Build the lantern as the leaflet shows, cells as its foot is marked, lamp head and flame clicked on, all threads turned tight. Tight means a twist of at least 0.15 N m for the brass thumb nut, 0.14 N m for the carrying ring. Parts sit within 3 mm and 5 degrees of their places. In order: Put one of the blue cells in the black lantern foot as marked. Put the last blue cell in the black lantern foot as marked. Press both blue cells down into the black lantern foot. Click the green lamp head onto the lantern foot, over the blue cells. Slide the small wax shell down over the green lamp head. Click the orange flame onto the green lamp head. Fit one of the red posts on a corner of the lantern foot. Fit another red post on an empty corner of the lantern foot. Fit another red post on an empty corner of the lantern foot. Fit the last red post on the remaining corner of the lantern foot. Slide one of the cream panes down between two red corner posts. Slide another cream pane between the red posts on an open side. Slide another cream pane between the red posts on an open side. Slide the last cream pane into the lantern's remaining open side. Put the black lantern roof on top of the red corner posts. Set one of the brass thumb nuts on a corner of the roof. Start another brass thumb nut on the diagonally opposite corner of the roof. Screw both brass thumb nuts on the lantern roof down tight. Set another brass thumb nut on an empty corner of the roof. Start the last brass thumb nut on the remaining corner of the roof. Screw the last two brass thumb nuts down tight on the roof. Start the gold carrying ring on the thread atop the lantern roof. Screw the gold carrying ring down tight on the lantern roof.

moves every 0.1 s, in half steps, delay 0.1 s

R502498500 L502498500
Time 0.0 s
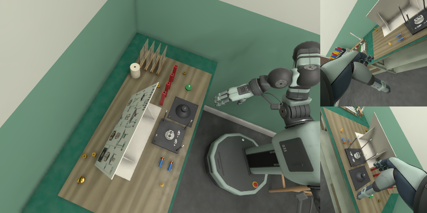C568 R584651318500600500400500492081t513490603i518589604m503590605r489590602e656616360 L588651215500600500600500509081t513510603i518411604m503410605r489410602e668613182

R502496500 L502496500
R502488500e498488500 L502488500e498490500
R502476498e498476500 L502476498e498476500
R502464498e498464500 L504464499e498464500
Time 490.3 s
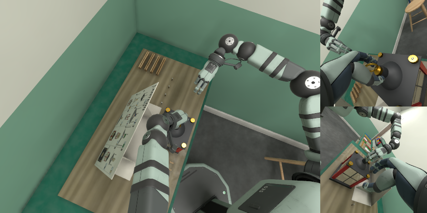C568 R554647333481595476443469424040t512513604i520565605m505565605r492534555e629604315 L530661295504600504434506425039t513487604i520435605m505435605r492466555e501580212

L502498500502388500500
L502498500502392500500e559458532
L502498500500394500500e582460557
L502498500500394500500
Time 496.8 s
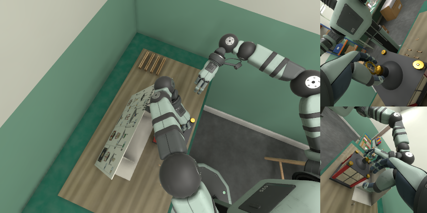C568 R554648333481595476443469424040t512513604i520565605m505565605r492534555e629604315 L531660296505600496414506550040t513487604i520434606m505434605r491466555e515593242

L499498496500398498500
L501498496500398498500
L500498498500398500500
L500498498500396500500e461478419
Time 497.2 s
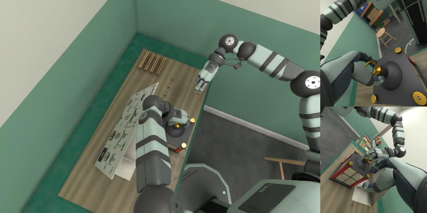C568 R554647333481595476443469424040t512513604i520565605m505565605r492534555e629604315 L531660295506600500402506479040t513487604i520434606m505434605r491466555e504586225

L500498498502396500500
L503498497502398500500
L502500498500398500500
L502500498500398500500
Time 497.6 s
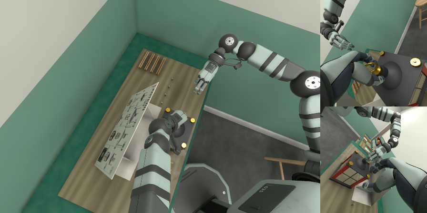C568 R554647333481595476443469424040t512513604i520565605m505565605r492534555e629604315 L531661295504600505442506418040t513487604i520434606m505434605r491466555e500581212

L502498500500396500500
L502498500502396500500
L502498500502396502500e582454553
L504498499500396500500
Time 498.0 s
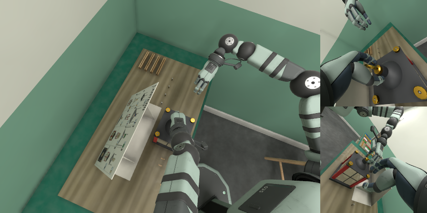C568 R554647333481595476443469424040t512513604i520565605m505565605r492534555e629604315 L530661295498600506513506401040t513487604i520434606m505434605r491466555e512571216

L504498501500396500500
L502498500500396500500
L502498500500396500500
L500498498502404500500
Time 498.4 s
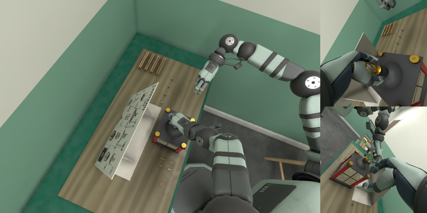C568 R555647333481595476443469424040t512513604i520565605m505565605r492534555e629604315 L531660295494600504577507436040t513487604i520434606m505434605r491466555e537568231

L500500498502416500500
L501500496500438500500
L501500496500460500500
L499500496500480500500
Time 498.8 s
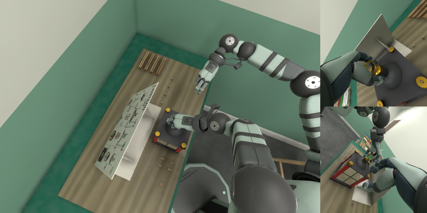C568 R555648333481595476443469424040t512513604i520565605m505565605r492534555e629604315 L531661295493600502597508478040t513487604i520434606m505434605r491466555e548572240

hold
hold
hold
Lt500498500i500503500m500502500
L500500498500498500500t500495500i500505500m500505500
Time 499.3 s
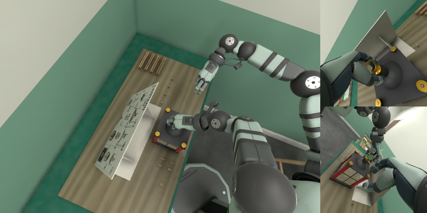C568 R555647333481595476443469424040t512513604i520565605m505565605r492534555e629604315 L531661295492600502598508481040t513487604i520434606m505434605r491466555e548573240

Li500505500m500505500
Lt500496500i500506500m500505500
L499498496t500496500i500506500m500505500
Lt500496500i500506500m500505500
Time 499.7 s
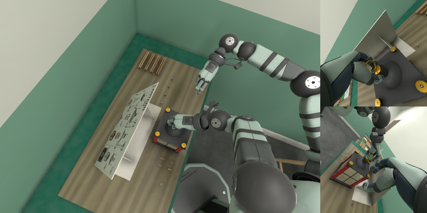C568 R555647333481595476443469424040t512513604i520565605m505565605r492534555e629604315 L531661295492600501598508482029t513482604i520441606m505440605r491466555e548573240

L498498498500502500500t500496500i500506500m500505500
L498498498500506500500t500496500i500501500m500505500
L501498496500516498500t500496500m500505500
L501500496500528498500t500497499i500504499m500501499
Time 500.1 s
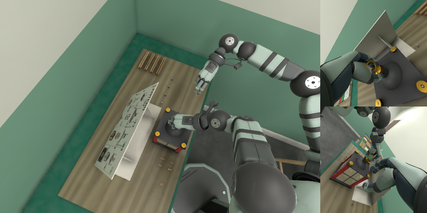C568 R555647333481595476443469424040t512513604i520565605m505565605r492534555e629604315 L531661295492600501597508479022t513479605i520444606m505445606r491466555e547572239

L499500496502552500500t500493498i499508498m500503498r500500499
L498500498502576500500t500492498m500504498r500500497
L499500496500594500500t500491498i499507498e410482443
L499500496500602500500
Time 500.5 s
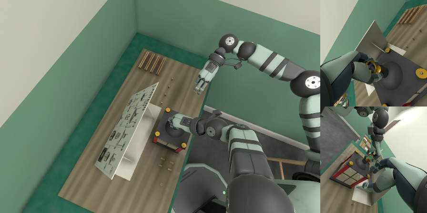C568 R555647333481595476443469424040t512513604i520565605m505565605r492534555e629604315 L530661295494600504580508440020t513478604i520445606m505446605r491466553e536567230

L499500496500606500500m500505498r500500498
L501500496500604500500t500490497i499508498r500500498e389518426
L501500496500604500500t500488497i499509498m500506498r500500498
L500498498500606500500r500499498
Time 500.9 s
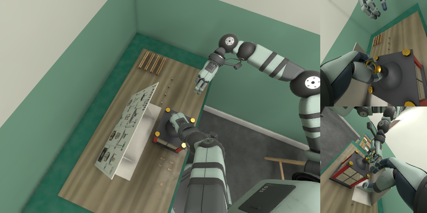C568 R554648333481595476443469424040t512513604i520565605m505565605r492534555e629604315 L530661295498600506518507402019t513477604i520445606m505446605r491466551e513570215

L500498498500606500500r500499498
L500498498502608500500r500499498
L500500498502610500500
L500498498500610500500
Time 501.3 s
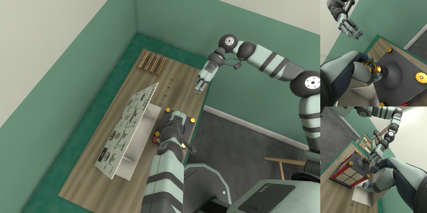C568 R554647333481595476443469424040t512513604i520565605m505565605r492534555e629604315 L530661295503600506445506417019t512477604i521446606m505446605r491465549e502580213

L500498498500610500500t501488497r500499499
L502500498500608500500
L502498498500608500500
L503498497500608500500
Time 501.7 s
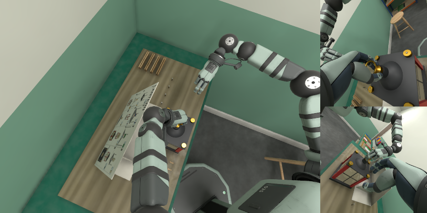C568 R554647333481595476443469424040t512513604i520565605m505565605r492534555e629604315 L531661296506600501402506481019t513477604i521446606m505446605r491464548e506587228

L503498497500608500500
L501500496500608502500
L501498496500600502500
L501498496500588500500e557534558
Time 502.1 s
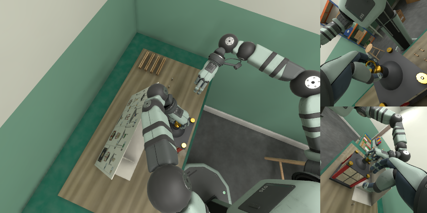C568 R554647333481595476443469424040t512513604i520565605m505565605r492534555e629604315 L531661296505600496417506555019t513477604i521446606m505446605r491464547e517595245

L501498496500566500500
L501498496500546500500
L501498496500526500500
hold
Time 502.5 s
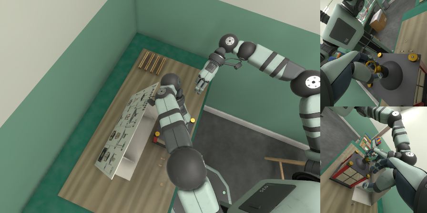C568 R554647333481595476443469424040t512513604i520565605m505565605r492534555e629604315 L531660296503600494448507585019t513478604i521446606m505446605r491464547e524598250

hold
Lt501490497i498507497m500505498
Lt500496499i499503499m500502499
Lt500501500i500499500m500499500
hold
Li500499500m500499500
Lt500501500i500499500m500499500
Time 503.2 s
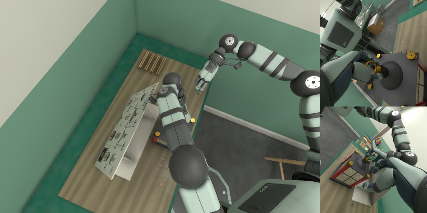C568 R554647333481595476443469424040t512513604i520565605m505565605r492534555e629604315 L531660296503600494449507586024t513480604i521443606m505444605r491464547e524598250

Lt500502500i500498500m500498500
Lt500506500i500494500m500494500r500501502
Lt500508500i500490500m500491500r500501504
Lm500492500r500502505
Lt500503500i499496499r500501505
Lr500501504
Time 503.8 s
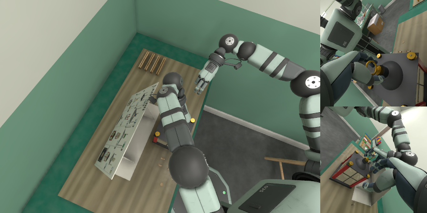C568 R554647333481595476443469424040t512513604i520565605m505565605r492534555e629604315 L531660296503600494449507586040t513487604i520434606m505435605r491466553e524598250

hold
L499500496500498500500
L499500496500492500500
L501500496500476500500
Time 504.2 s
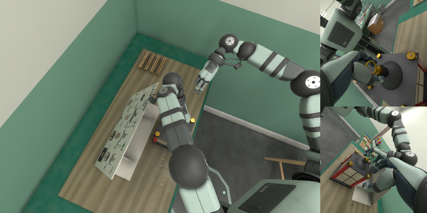C568 R555647333481595476443469424040t512513604i520565605m505565605r492534555e629604315 L531661296503600494447507585040t513487604i520435605m505434605r491467555e523598250

L501498496500456500500
L499496496500430500500
L497496495502410500500
L497498495502400500500
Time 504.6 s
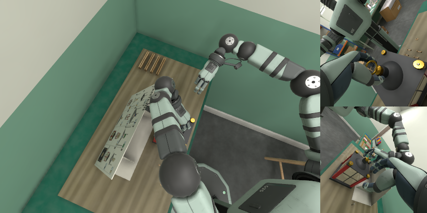C568 R554648333481595475443469424040t512513604i520565605m505565605r492534555e629604315 L531660296505600496415506552040t513487604i520435605m505434605r491467555e515593243

L499498494500398500500
L501498496500398498500
L500498498500400500500
L500498498500400500500e462478422
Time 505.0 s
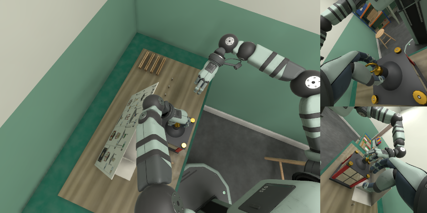C568 R554647333481595476443469424040t512513604i520565605m505565605r492534555e629604315 L531661295506600500402506482040t513487604i520435605m505434605r491467555e505586226

L502498498502398500500
L503498497502398500500
L502498498500398500500
L502498498500398500500
